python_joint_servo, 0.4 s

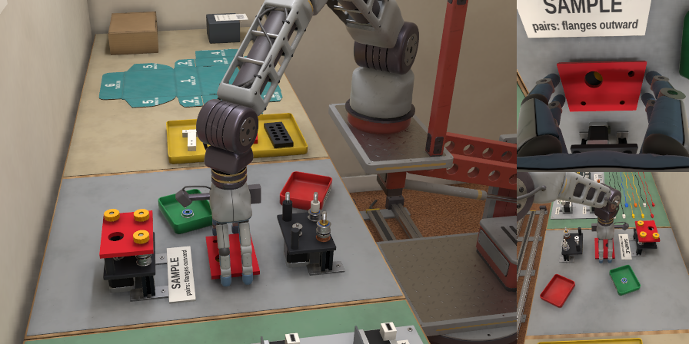R joints -48 48 79 0 53 138, 745 496 823, 0 -1 -100, 0 -100 1, 125, tips 19 -71 147, 18 71 147, -18 71 146, -18 -71 147. Torso joints 342. Camera 839 1392 1502, -14 -86 -50, -99 16 0
arm.servo_j([-0.845, 0.846, 1.384, -0.003, 0.919, 2.414])
arm.gripper.move(0.125)
arm.move_thumb(0.019, -0.071, 0.147)
arm.move_index(0.018, 0.071, 0.147)
arm.move_middle(-0.018, 0.071, 0.146)
arm.move_ring(-0.018, -0.071, 0.147)
torso.move(0.342)

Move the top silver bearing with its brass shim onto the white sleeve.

arm.servo_j([-0.845, 0.829, 1.379, -0.002, 0.941, 2.414])
arm.gripper.move(0.122)
arm.move_thumb(0.019, -0.067, 0.146)
arm.move_index(0.018, 0.069, 0.147)
arm.move_middle(-0.018, 0.067, 0.146)
arm.move_ring(-0.018, -0.069, 0.146)
